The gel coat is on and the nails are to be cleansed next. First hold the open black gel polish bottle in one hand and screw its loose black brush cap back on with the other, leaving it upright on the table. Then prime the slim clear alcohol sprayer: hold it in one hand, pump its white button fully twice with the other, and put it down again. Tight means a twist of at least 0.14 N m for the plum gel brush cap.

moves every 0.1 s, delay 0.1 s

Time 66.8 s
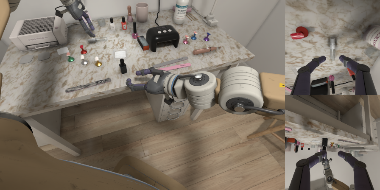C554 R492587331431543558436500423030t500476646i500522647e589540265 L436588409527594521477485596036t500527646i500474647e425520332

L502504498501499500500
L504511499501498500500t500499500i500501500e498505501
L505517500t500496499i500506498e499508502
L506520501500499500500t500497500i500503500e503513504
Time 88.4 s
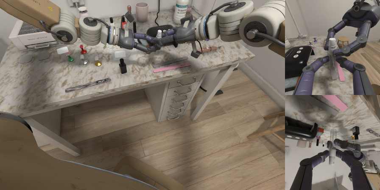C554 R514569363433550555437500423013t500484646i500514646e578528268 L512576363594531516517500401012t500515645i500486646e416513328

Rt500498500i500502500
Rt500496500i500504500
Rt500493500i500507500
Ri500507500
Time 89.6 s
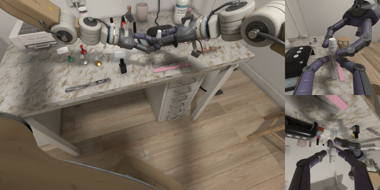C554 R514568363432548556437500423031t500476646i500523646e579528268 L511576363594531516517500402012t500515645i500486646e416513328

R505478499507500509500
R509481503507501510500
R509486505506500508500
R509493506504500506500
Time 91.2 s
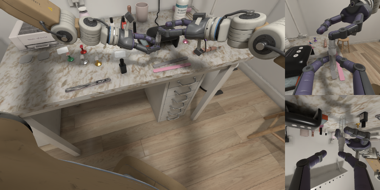C554 R519562367426528561436498423030t500476646i500523646e585536267 L511577363593532516517499402012t500515645i500486646e416513328

R501508497
hold
Ri500501501 L501494499501500499500
R500504498
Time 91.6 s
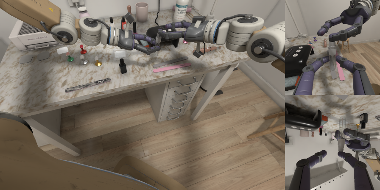C554 R519563367425527561436498423029t500476646i500522646e585538267 L512577363593532516517500402012t500515645i500486646e416513328

hold
Ri500502501
hold
R501505497i500502501
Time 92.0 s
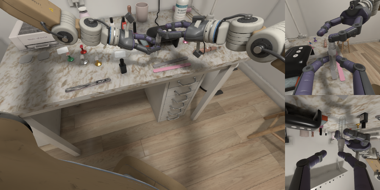C554 R519563367425527561436498423030t500476646i500522646e585538267 L512577363594531516517500402012t500515645i500486646e416513328

R501506497
R500506497
R500506497i500502501
hold
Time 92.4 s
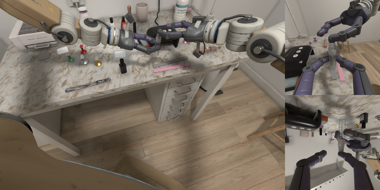C554 R519563367425527561436498423030t500476646i500523646e585538267 L512577363594531516517500402012t500515645i500486646e416514328

hold
R501501497
R500496497
R500492497
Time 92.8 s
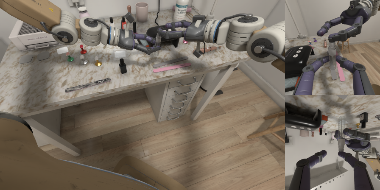C554 R519562367425527561436498423031t500476646i500523647e585537267 L512576363594531516517500401012t500515645i500486646e416513328

R500492498
R501495498
hold
R500502498
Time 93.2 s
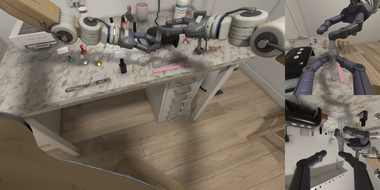C554 R519560367426528561436498423031t500476646i500524647e585535267 L512576364594530516517500402012t500515645i500486646e416513328

R500506498i500499500
R500509498
R501510497i500499499
R501510497i500499499
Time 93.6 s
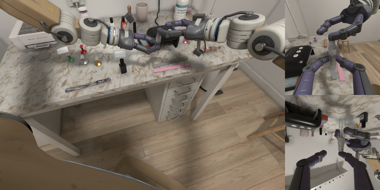C554 R519562367426527561436498423031t500476646i500524647e585537267 L511577363594531516517500402012t500515645i500486646e416513328

R501508497
R500507497
hold
hold
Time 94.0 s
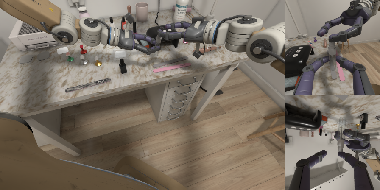C554 R518564367425527561436498423030t500476646i500522646e585538267 L512577363593532516517500402012t500515645i500486646e416514328

Ri500501501
R501505498
R502500498
R502494496
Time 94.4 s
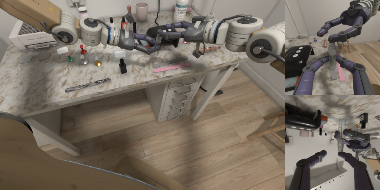C554 R519563367425527561436498423030t500476646i500523646e585538267 L512577363594531516517500402012t500515645i500486646e416514328

R504487494
R509482491
R518478483e522483491
R527477476 L497502499497499501500
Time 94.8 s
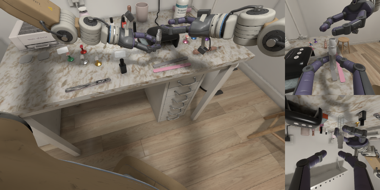C554 R522557364426528561436498423031t500476646i500523647e588534266 L512576364594530516517500401012t500515645i500486646e416513328

R530478473 L487502506484494503500
R529480474 L476502513470488505500
R525481478 L471501516464484505500
R520485482t500495500i500505500 L470502516464482505500
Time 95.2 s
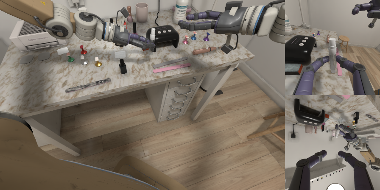C555 R539551348427528562435499424031t500476646i500523647e607529250 L510579361591539516528472408012t500515645i500486646e417513321

R512491488t500485500i500515500 L470502517465480506500
R506495494 L472501516466480506500
R504496496 L472501516466478505500
R503496496 L471501516467476505500
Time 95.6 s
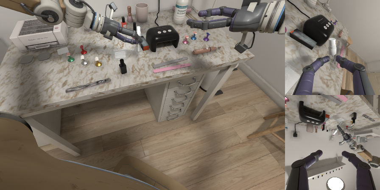C555 R544548344426528562436498424058t500462646i500536647e613527245 L495581370581556517557432453012t500515645i500486646e411509317

R503497496 L472500516469476505500
R503497496 L472501516470474505500
R503496496 L472501516471473506500
R503496496 L472501516472472506500
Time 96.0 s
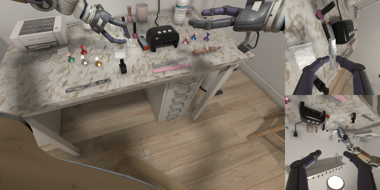C555 R545547343426528561436498423060t500461646i500538647e614527244 L484582377572568517568427503012t500515645i500486646e411509316

R504496496 L472501517473470505500
R504497496 L472501516474469505500
R503497496 L473501516476469505500
R503496496 L472501516477467506500
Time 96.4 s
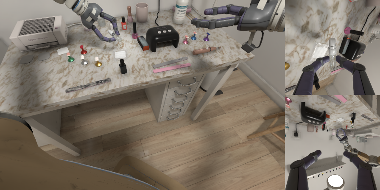C555 R546546342426528561436498423060t500461646i500538647e615526243 L471584385559579516558445560012t500515645i500486646e413508317

R503496496 L472501516479467506500
R503496495 L473501516480467506500
R503497495 L473502516481466506500
R504497496 L472502516482464506500
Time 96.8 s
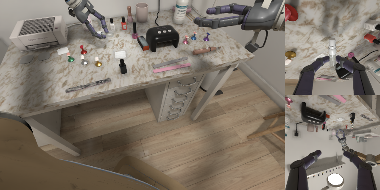C555 R547545341426528561436498423060t500461646i500538647e616526242 L458585392544588514522474594012t500515645i500486646e419510320

R503497496 L475503514485463506500
R503496496 L478506512487465506500
R503496496 L483511509491475505500
R503497496 L488516506495486503500
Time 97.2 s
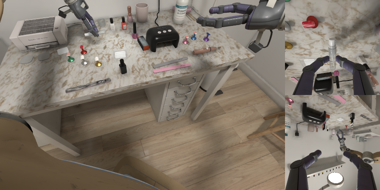C555 R549544340426528562436498424060t500461646i500538647e617525241 L447588399530595513472496596012t500515645i500486646e429517325

R503497495 L493519502e503520505
R503496495 L497520499500499501500e498513502
R503496496e500497500 L499517498e499512502
L501511498501500500500e502511502
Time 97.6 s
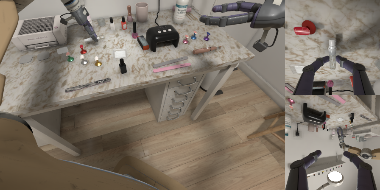C554 R545541345426528561436498423060t500461646i500538647e614524246 L439596406527596512464498593012t500515645i500486646e426523333

R502498498 L501507497
L500504497
hold
R500499498
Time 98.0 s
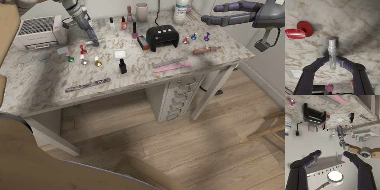C554 R546541345426528561436498423060t500461646i500538647e614523246 L439599406527595513464498593012t500515645i500486646e426525333

hold
hold
Lt500481491i500528485
Lt500493497i500510496
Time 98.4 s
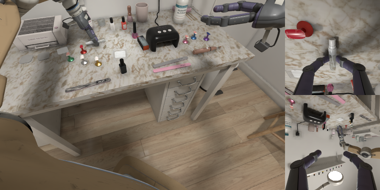C555 R550542338426528561436498423060t500461646i500538647e619524239 L444600401527595512465498594012t500515645i500486646e430526328

Lt500501500i500499500
Lt500503500i500497500
Lt500504500i500495500
Lt500509500i500488500
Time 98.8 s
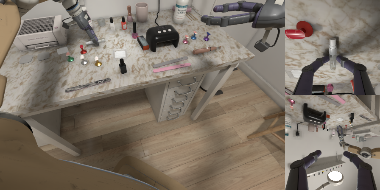C555 R550542338426528561436498423060t500461646i500538647e619524239 L444601401527595512465498594017t500519645i500485646e431526328

Lt500510500i500487501
Lt500505500i500487501
L500497497t500503501i500487501
L499489496i500489501
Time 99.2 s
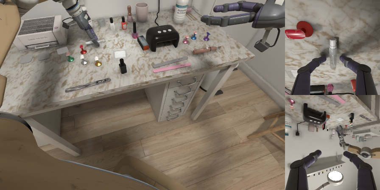C555 R550542338426528561436498423060t500461646i500538647e619524239 L444600401527595512465498594038t500527646i500472646e430526328

L497479495
L494469494i500501500
L492462492t500505500i500501500
L490454486
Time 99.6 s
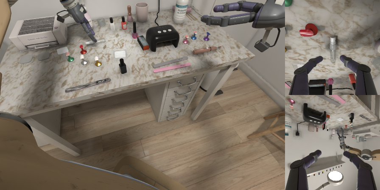C554 R546541345426528561436498423060t500461646i500538647e614523245 L437590405527595513464498593045t500528646i500467647e424519332

L489449482
L489453481
L491464484
L496480490
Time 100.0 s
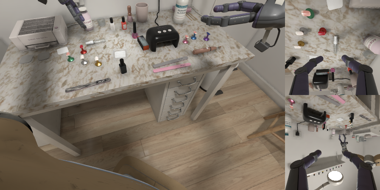C555 R550542338426528561436498423060t500461646i500538647e619524239 L437572393528595513465497594049t500533646i500467647e425506320

L499493496
hold
hold
hold
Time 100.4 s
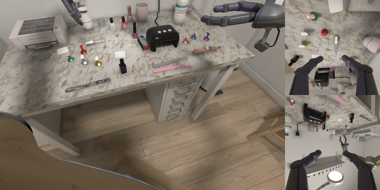C554 R546541345426528561436498423060t500461646i500538647e614523246 L431568398527595513464498593049t500533646i500467647e420502324

hold
L501498497
hold
hold
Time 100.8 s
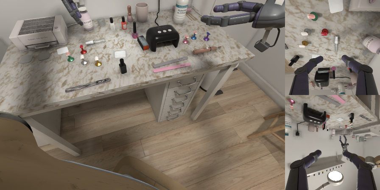C555 R550542338426528561436498423060t500461646i500538647e619524239 L436569392527595512465498594049t500533646i500467647e425503318

L501498498
hold
hold
hold
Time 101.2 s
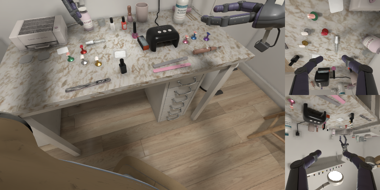C555 R550542338426528561436498423060t500461646i500538647e619524239 L437569392527595512465498594049t500533646i500467647e425503318

hold
hold
hold
hold
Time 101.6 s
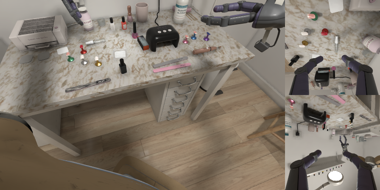C555 R550542338426528561436498423060t500461646i500538647e619524239 L437569392527595512465498594049t500533646i500467647e425503318

hold
hold
hold
hold
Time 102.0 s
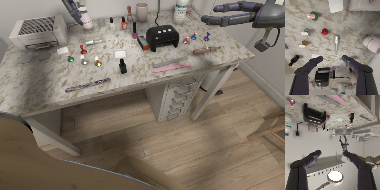C555 R550542338426528561436498423060t500461646i500538647e619524239 L437569392527595512465498594049t500533646i500467647e425503318

hold
hold
hold
hold
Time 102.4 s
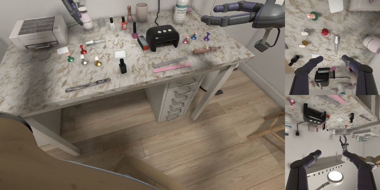C555 R550542338426528561436498423060t500461646i500538647e619524239 L437569392527595512465498594049t500533646i500467647e425503318

done
